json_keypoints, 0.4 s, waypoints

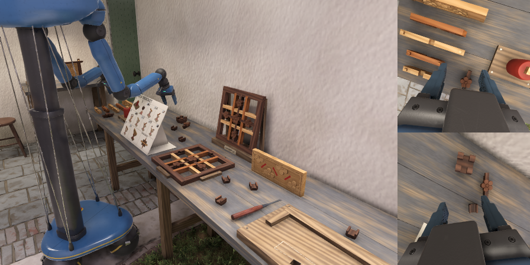R 575 -350 179, 34 -8 -94, 13 -98 13, 66. L 637 213 178, 36 0 -93, -38 -91 -15, 64. Base. Camera -1132 -1377 714, 84 40 -36, 43 -90 -1
{"right": {"points": [534.3, -340.1, 291.6, 569.1, -307.8, 173.3, 580.5, -392.2, 184.8]}, "left": {"points": [593.4, 213.6, 289.5, 620.8, 174.8, 171.5, 653.0, 251.9, 183.9]}, "base": [0.0, 0.0, 0.000]}

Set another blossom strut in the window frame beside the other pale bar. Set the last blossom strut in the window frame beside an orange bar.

{"right": {"points": [572.7, -442.5, 183.9, 618.3, -401.2, 72.3, 616.3, -487.1, 72.8]}, "left": {"points": [540.0, 258.7, 168.1, 553.0, 201.6, 55.2, 597.8, 273.3, 55.7]}, "base": [0.1, 0.6, 0.001]}
